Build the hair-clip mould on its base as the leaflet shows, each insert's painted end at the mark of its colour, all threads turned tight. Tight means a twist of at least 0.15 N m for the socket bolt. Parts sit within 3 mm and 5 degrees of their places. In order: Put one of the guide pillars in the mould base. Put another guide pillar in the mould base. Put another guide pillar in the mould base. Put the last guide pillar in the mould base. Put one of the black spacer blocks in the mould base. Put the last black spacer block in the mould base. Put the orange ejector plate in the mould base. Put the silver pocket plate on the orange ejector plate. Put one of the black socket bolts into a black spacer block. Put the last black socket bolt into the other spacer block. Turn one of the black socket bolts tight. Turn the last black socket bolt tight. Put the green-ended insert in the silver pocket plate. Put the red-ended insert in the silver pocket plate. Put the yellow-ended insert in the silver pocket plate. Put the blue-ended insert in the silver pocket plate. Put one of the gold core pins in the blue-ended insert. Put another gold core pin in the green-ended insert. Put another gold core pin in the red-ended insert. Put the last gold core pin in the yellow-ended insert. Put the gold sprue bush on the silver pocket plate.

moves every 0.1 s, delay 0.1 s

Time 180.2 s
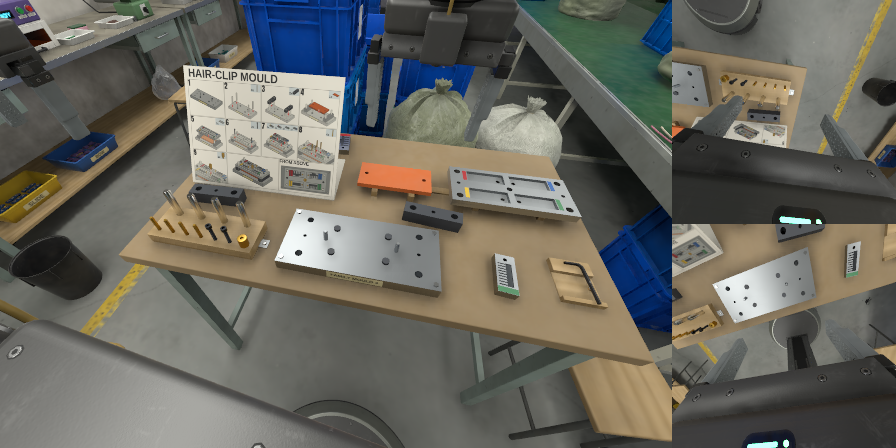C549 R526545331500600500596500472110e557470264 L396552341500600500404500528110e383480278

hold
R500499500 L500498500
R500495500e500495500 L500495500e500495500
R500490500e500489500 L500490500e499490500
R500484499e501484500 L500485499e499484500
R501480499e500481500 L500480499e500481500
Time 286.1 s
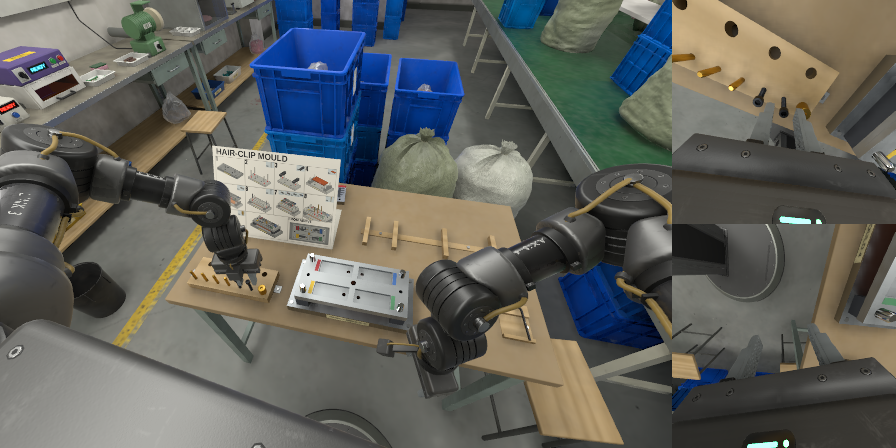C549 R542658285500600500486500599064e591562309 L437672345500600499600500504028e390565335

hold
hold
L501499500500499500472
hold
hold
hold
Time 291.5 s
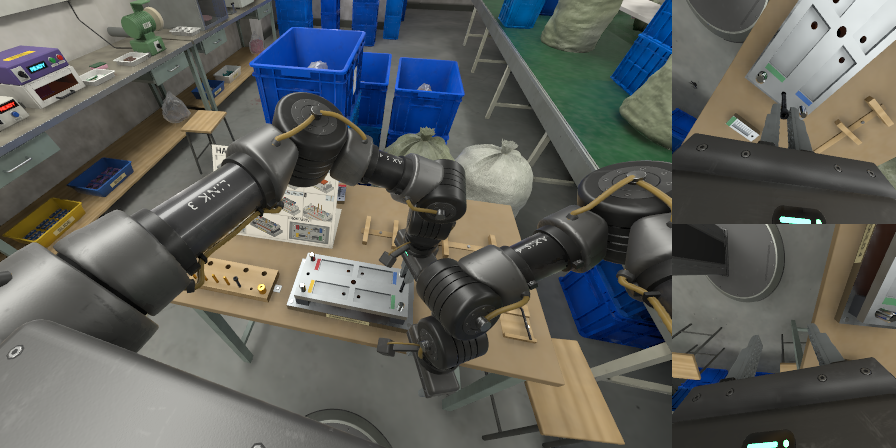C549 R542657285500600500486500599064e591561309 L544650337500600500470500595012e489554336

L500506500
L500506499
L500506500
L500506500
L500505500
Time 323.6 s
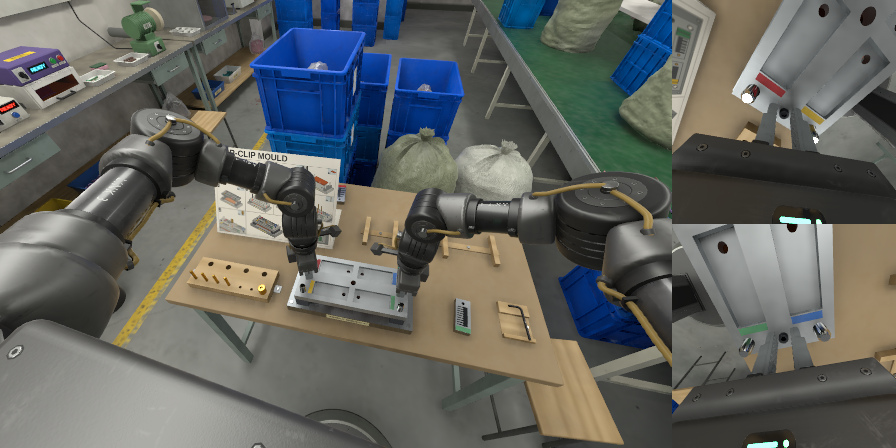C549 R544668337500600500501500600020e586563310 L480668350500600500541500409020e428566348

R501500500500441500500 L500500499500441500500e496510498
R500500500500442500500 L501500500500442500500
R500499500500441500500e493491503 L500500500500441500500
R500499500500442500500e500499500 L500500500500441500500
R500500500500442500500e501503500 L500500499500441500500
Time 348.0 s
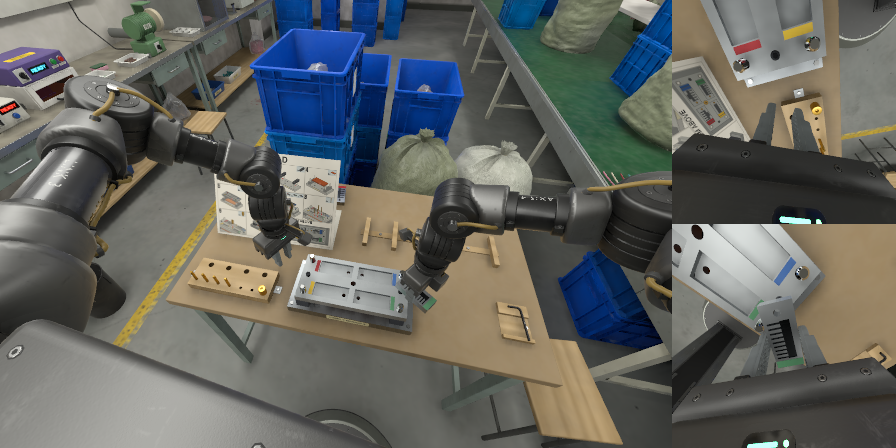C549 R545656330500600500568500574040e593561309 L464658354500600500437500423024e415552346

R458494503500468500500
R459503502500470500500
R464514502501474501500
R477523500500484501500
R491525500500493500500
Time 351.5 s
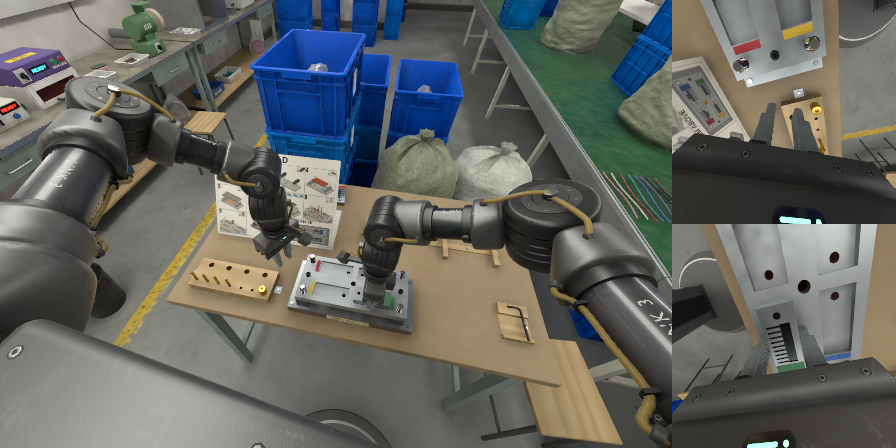C549 R524668332500600499520501598040e572569311 L464658355500600500437500423024e415553346

R500488499
R500491500
hold
hold
hold
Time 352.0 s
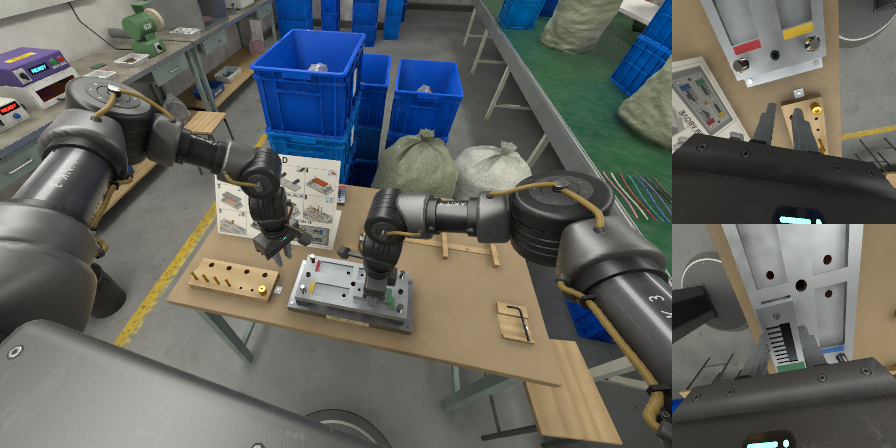C549 R524664332500600499520501598040e573567312 L464658355500600500437500423024e415553346

R500499499
R500499498
R500500497500499500500
R500502498
R500504499
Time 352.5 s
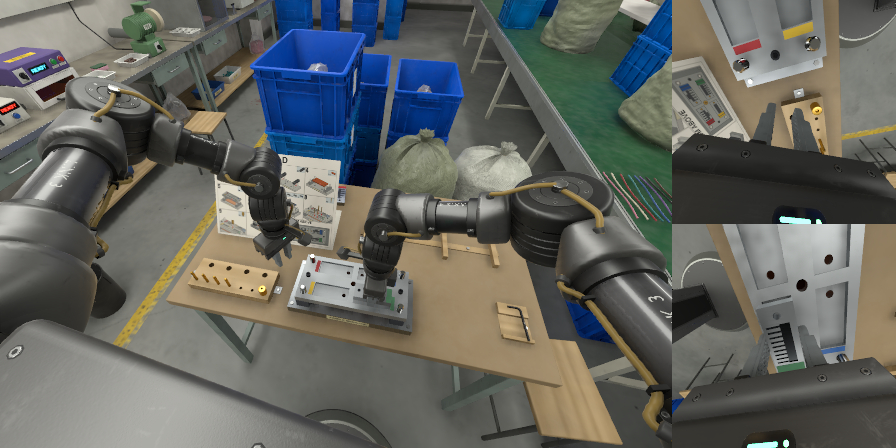C549 R523665332500600499519501598040e573567312 L464658355500600500437500423024e415553346

R500504499
R500504499
R500504500
R500504500
R500504499
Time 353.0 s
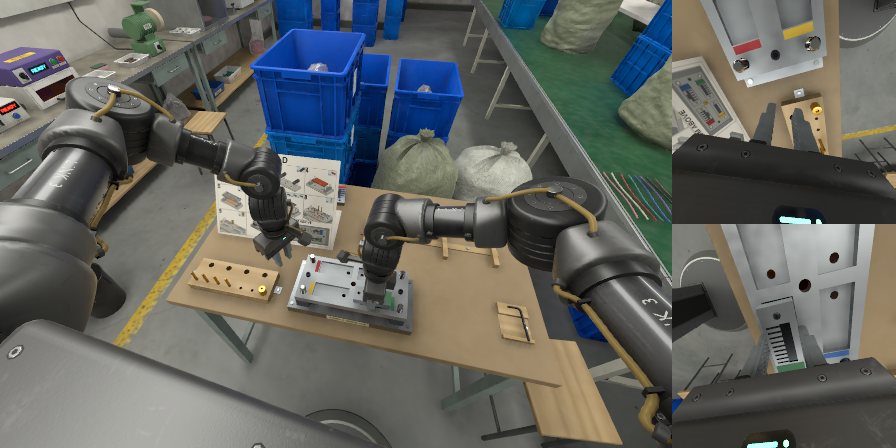C549 R524668332500600499519501598040e572570311 L464658355500600500437500423024e415553346

R500504499
R500504499
R500504500
R500506500
R500509499
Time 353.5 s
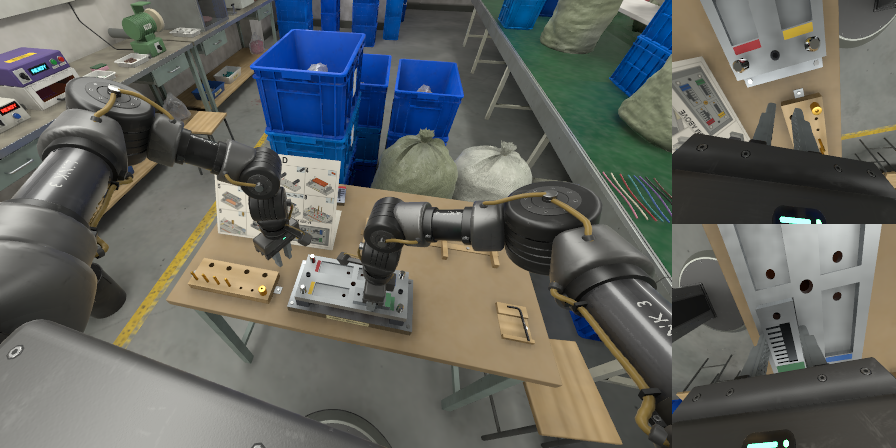C549 R524670332500600499519501598040e572571312 L464658355500600500437500423024e415553347

R500511499
R500514499
R500516499
R500499502500500500500
R500499500
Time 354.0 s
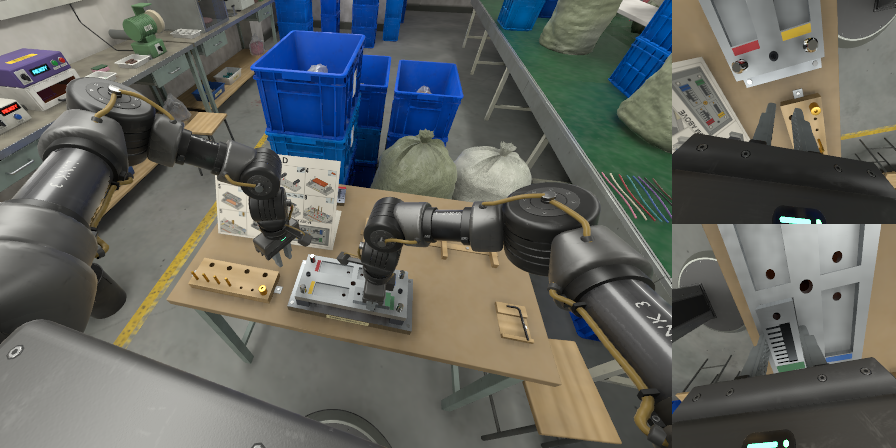C549 R524669332500600499519501598040e572571312 L464658355500600500437500423024e415553347

R500500501
hold
hold
hold
R500494498
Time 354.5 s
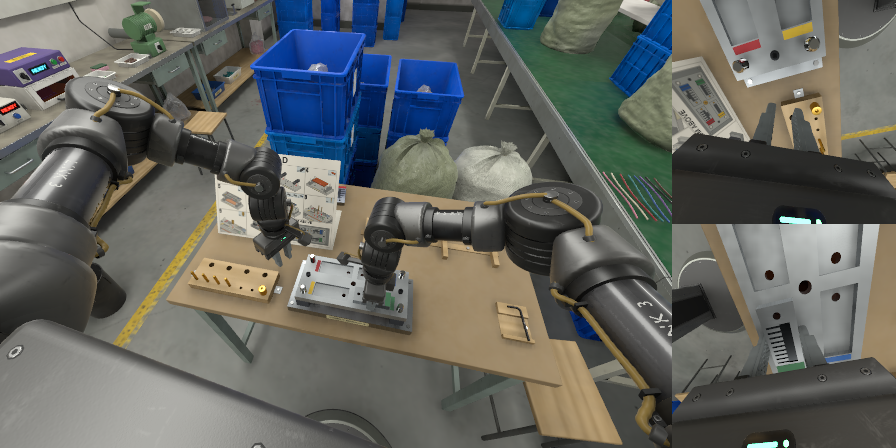C549 R524670332500600500519500598040e572571311 L464658355500600500437500423024e415553347

R500489498
R500490500500500499500
hold
hold
R500498500
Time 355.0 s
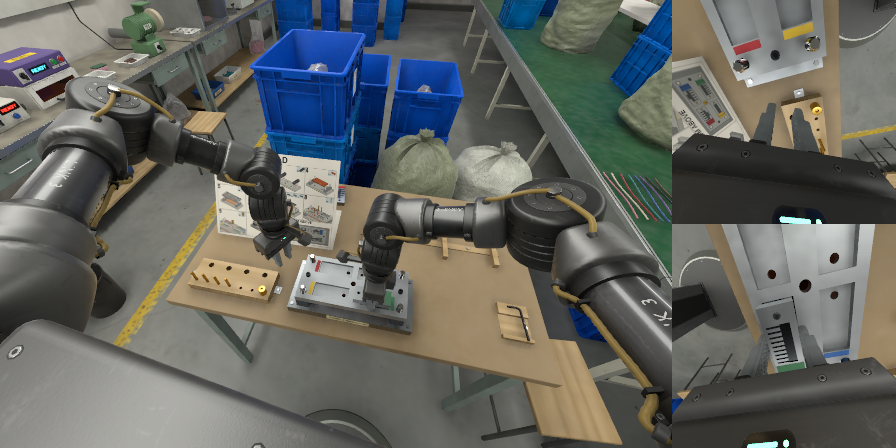C549 R523667332501600499519501598040e572569312 L464658355500600500437500423024e415553347

hold
R501499500500501500500
R501500499
R500502499
R500503500
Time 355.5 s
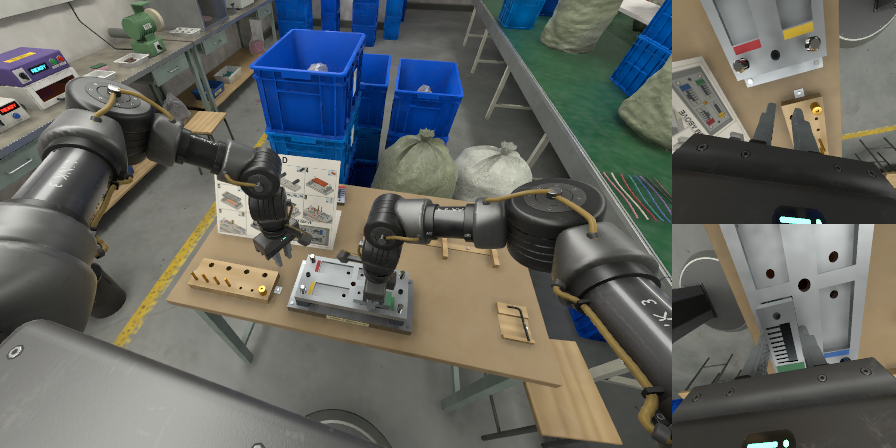C549 R524668331500600499520501598040e572570311 L464658355500600500437500423024e415553346

R500504500
R500504500
R499504499
R500504499
R500507499
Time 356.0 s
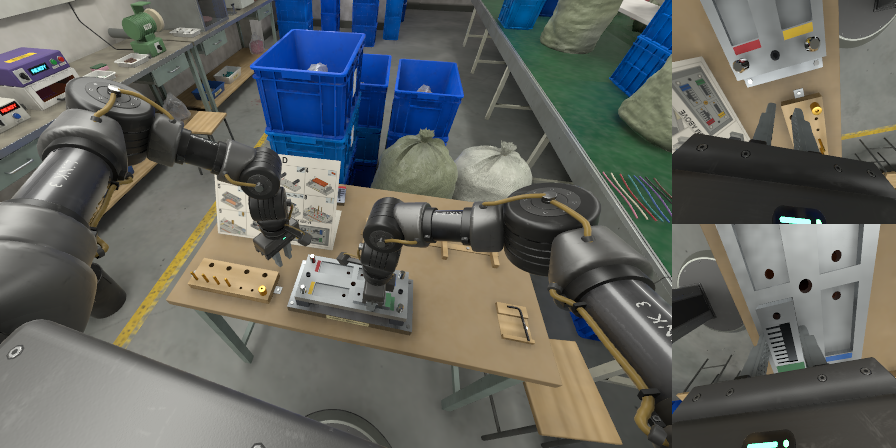C549 R524670332500600500520500598040e572571312 L464658355500600500437500423024e415553347

R500509499
R500511499499500500500 L500501501
R500514499
R500516499
R500500502500500500500
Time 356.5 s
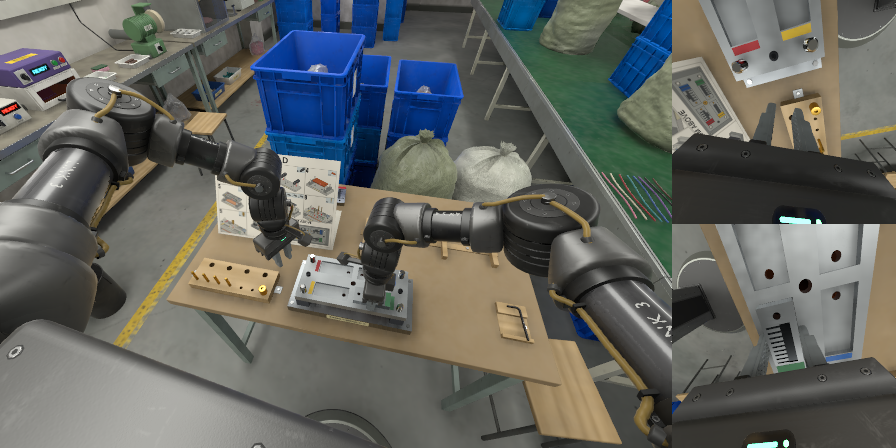C549 R524670333500600500520500598040e572572312 L464658355500600500437500423024e415553348

R500500501499500500500
hold
hold
R500500499
hold
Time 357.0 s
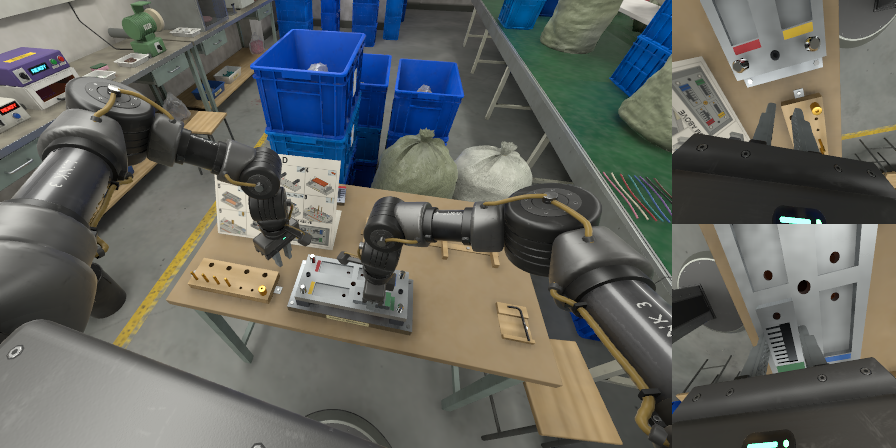C549 R524670332500600500520500598040e572571311 L464658355500600500437500423024e415553347

hold
R500497498
R500495498
R500492499
R500490500
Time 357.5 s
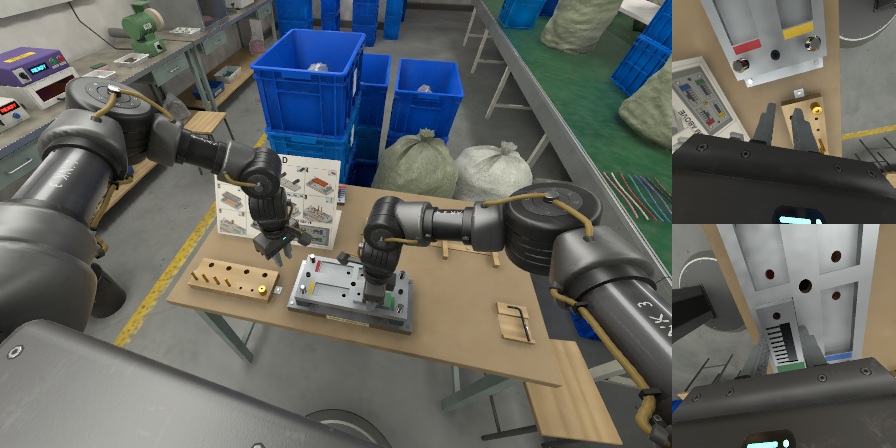C549 R524668331500600499520501598040e573571311 L464658354500600500437500423024e415553346

R500492500
hold
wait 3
R500499499
R500501499
R500503499
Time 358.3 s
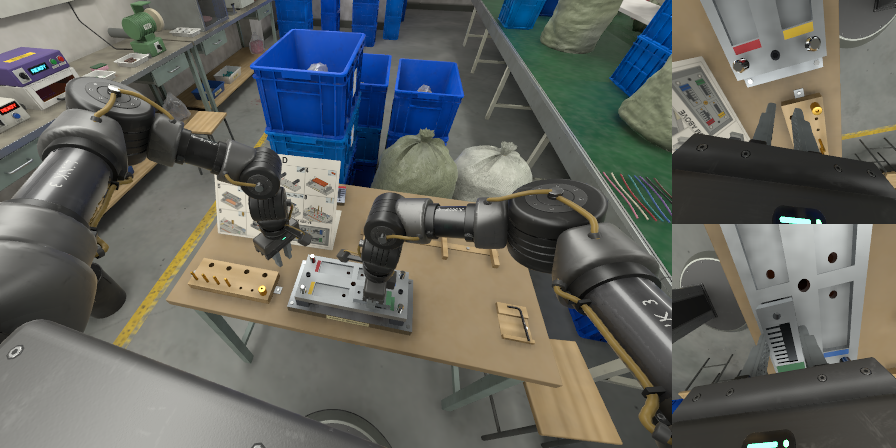C549 R524667331500600499520501598040e573570311 L464658355500600500437500423024e415553346

R500505499
R500505500
hold
hold
hold
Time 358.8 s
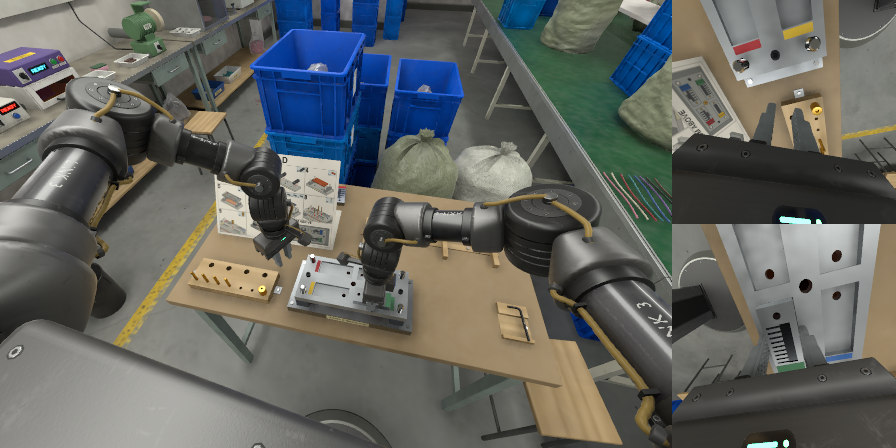C549 R524670331500600499520501598040e572572311 L464658355500600500437500423024e415553346

R500498499
hold
hold
hold
hold
R500500500500500500510
R500500500500500500508
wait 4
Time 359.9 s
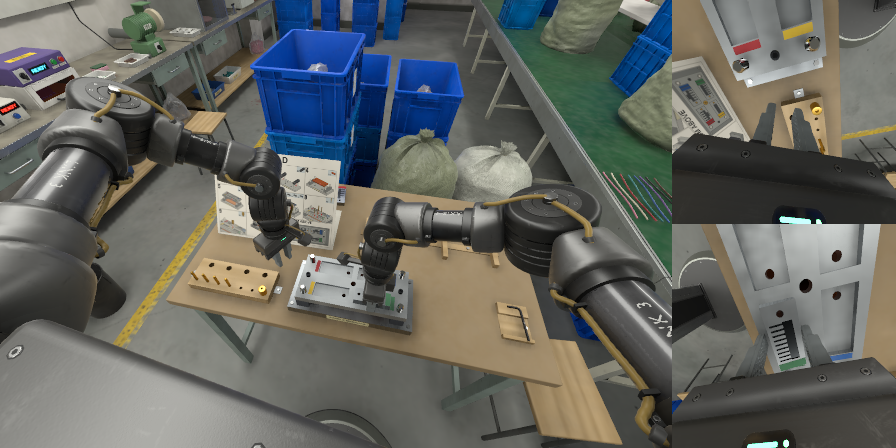C549 R524670332500600499520501598048e573572311 L464658355500600500437500423024e415553346

R500499499
R500496499
R500494500
hold
hold
hold
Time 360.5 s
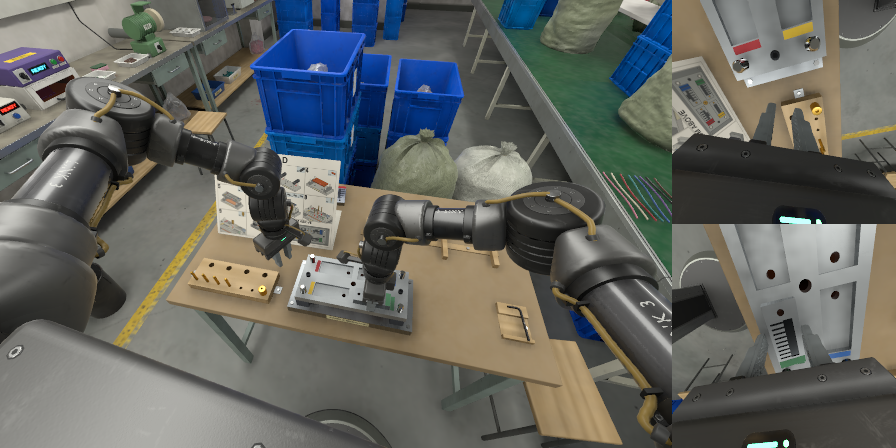C549 R524668332500600499520501598048e573571311 L464658355500600500437500423024e415553346

R501500500500500500460
R500500500500500500460
R500500499500500500460
R500500499500500500460
R499500497500500500490
R499500497500500500490
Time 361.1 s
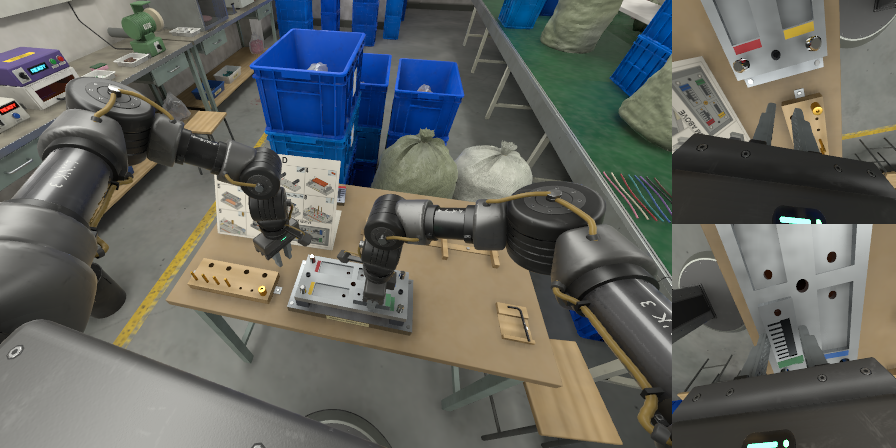C549 R524668332500600500520500598040e573570311 L464658354500600500437500423024e415553346

R499500497499500500490
hold
hold
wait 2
R500500500
R501500503
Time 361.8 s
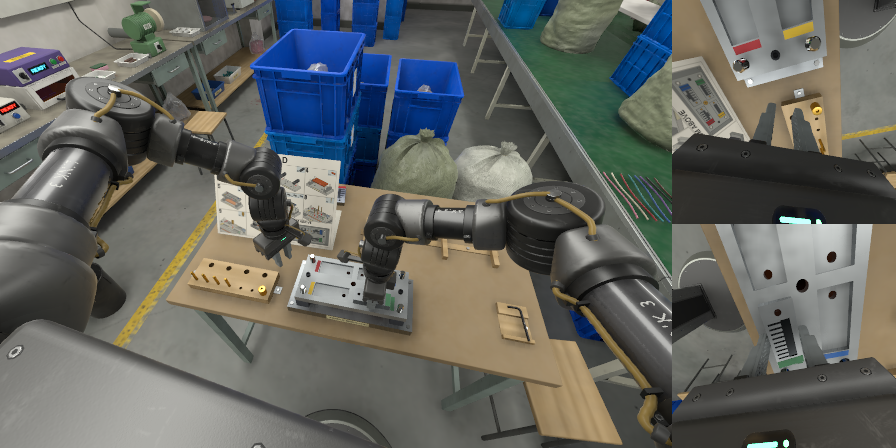C549 R524668332500600499520501598040e573571311 L464658355500600500437500423024e415553346

R501500504500500500500
hold
hold
hold
R501500503504500499500
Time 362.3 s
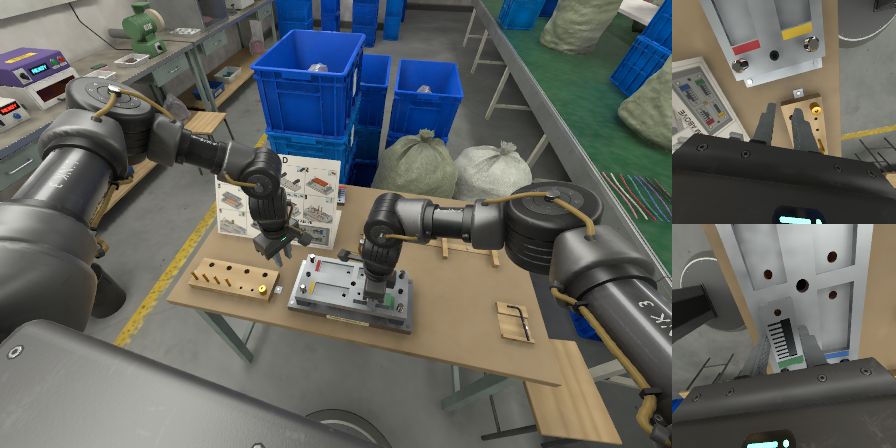C549 R524668333500600498520502598040e572571312 L464658355500600500437500423024e415553347

R501500503507500499500
R501500503508500499500
R500500502509500498500
R500499502508500499500
R500499501507500499500
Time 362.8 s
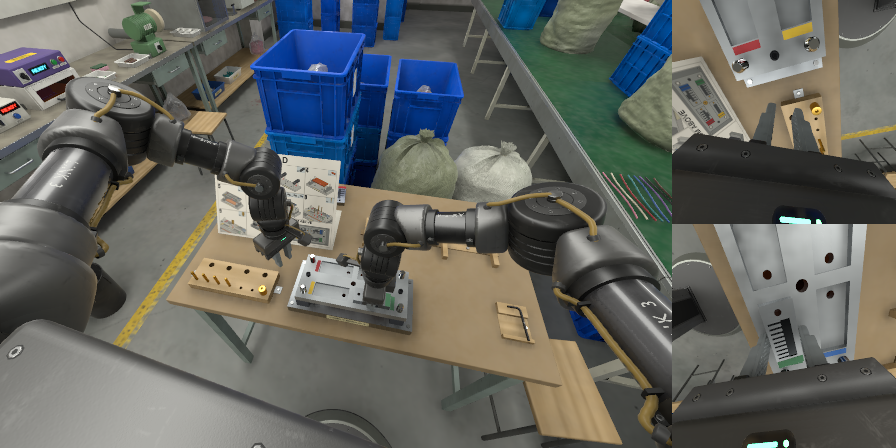C549 R524668332502599510520490597041e574571311 L464658355500600500437500423024e415553347

hold
hold
hold
R500499502501500500511
hold
hold
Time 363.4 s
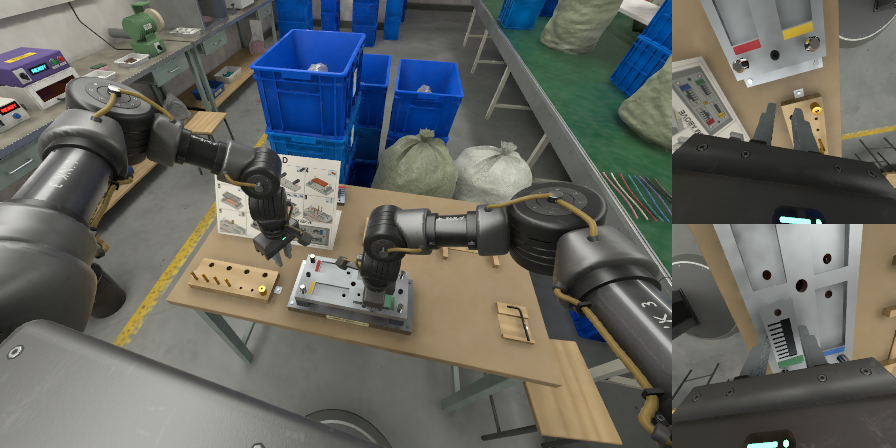C549 R524668332503599513520487597047e574571311 L464658355500600500437500423024e415553347

hold
hold
hold
R500500499498500500500
R500501498494500501500
R500501498491500502500
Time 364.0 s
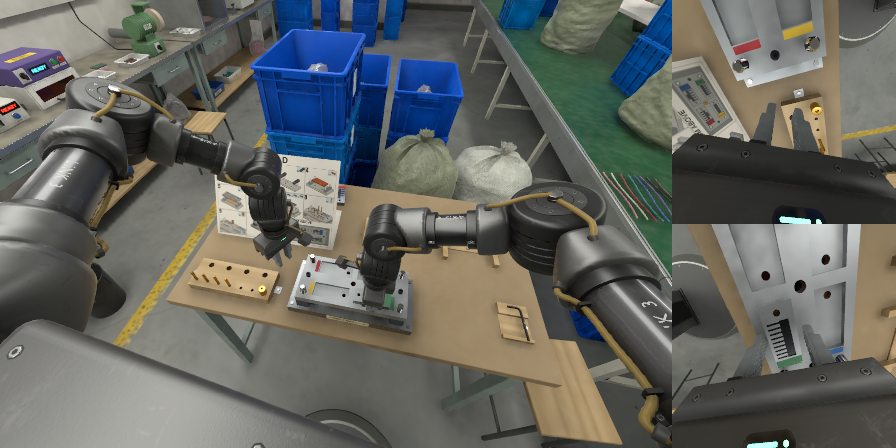C549 R524668332502599510520490597052e573571311 L464658355500600500437500423024e415553347

R501502498490500502500
R500501499492500502500
hold
hold
hold
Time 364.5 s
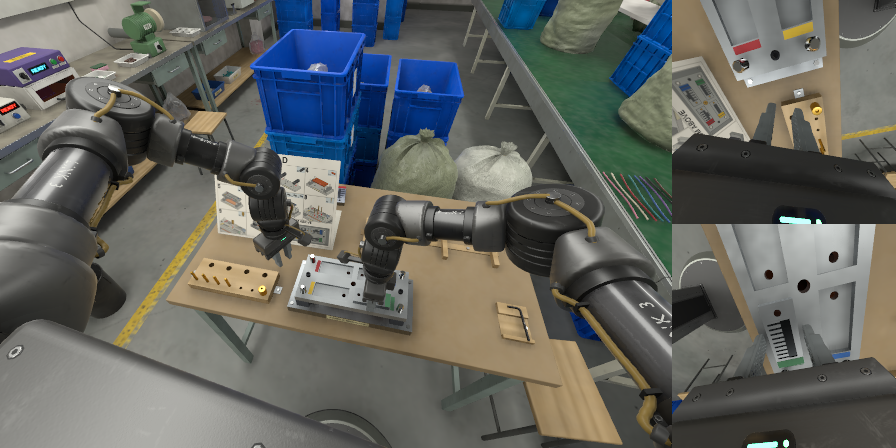C549 R524669332500600499520501598052e573571311 L464658355500600500437500423024e415553346

R501500499500500500460
R501500500500500500460
R500500500500500500460
R500500499500500500460
hold
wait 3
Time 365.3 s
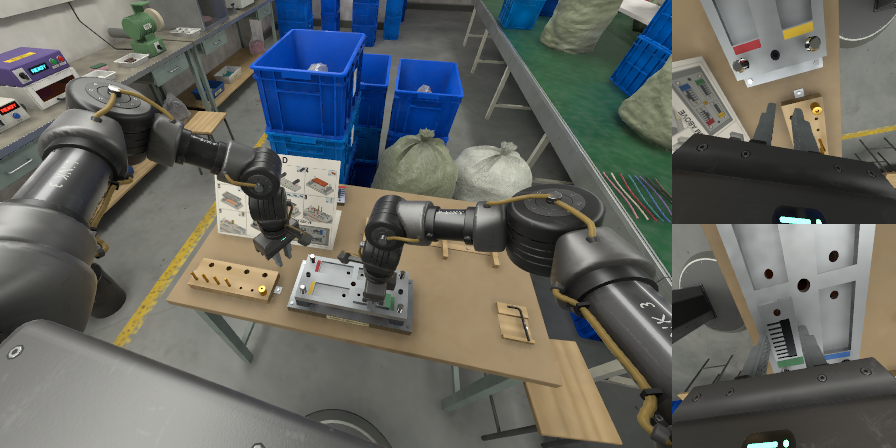C549 R524669332500600499520501598040e573571311 L464658355500600500437500423024e415553346

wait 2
R500501499
R500504499
R500506499500499500500
R500509499
R500511499
R500512499
R500514499
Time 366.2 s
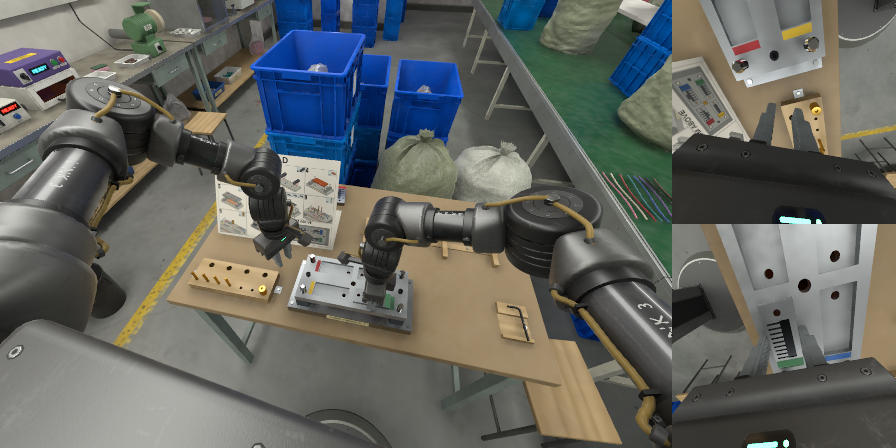C549 R524669333500600500520500598040e573572312 L464658355500600500437500423024e415553347

R500516499
hold
R500501502500500500500
hold
hold
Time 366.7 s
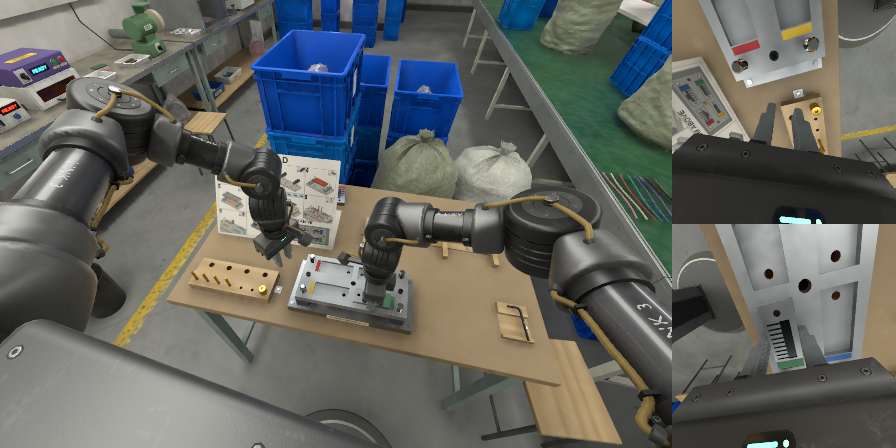C549 R524669332500600500520500598040e573572311 L464658355500600500437500423024e415553346

hold
hold
L500501501
hold
R500500502
